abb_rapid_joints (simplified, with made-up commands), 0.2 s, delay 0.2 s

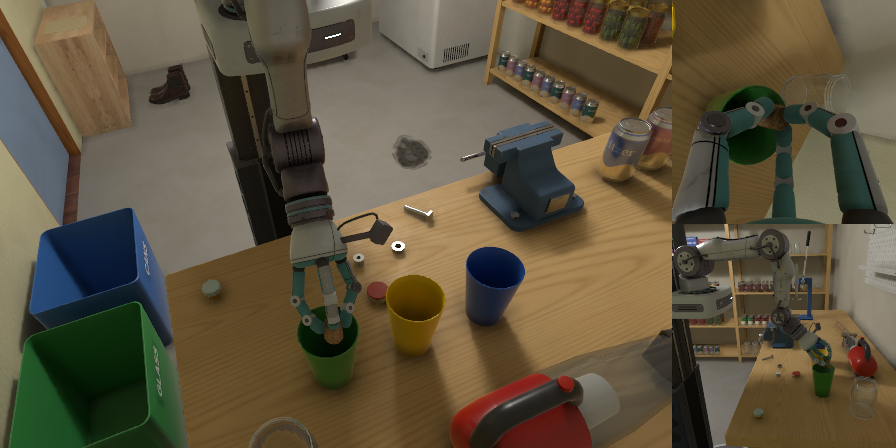R joints 9 75 109 -51 60, 533 -75 144, 73 -12 -68, 20 -91 37, 14, tips 0 -17 123, 6 4 118, -15 9 123. Torso joints 910. Camera 838 -158 609, -69 22 -69, 37 93 -7
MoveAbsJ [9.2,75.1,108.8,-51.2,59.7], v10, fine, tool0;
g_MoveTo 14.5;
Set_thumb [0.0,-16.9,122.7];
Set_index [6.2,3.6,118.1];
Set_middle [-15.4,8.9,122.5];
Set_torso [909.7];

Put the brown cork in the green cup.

MoveAbsJ [9.1,78.6,105.4,-51.4,59.7], v80, fine, tool0;
g_MoveTo 0.0;
Set_thumb [0.0,-8.5,118.8];
Set_index [5.8,3.0,118.0];
Set_middle [-6.3,0.8,117.5];
